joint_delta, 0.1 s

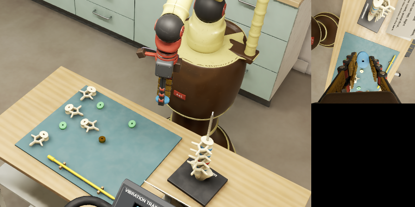R joints -14 8 15 95 -1 62 -99, 558 126 339, 0 -1 -100, 92 38 -1, 32. Torso joints 192. Base. Camera 1500 678 1417, -60 -37 -72, -57 82 5

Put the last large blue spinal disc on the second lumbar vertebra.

R461505474463500559608495 B500500500
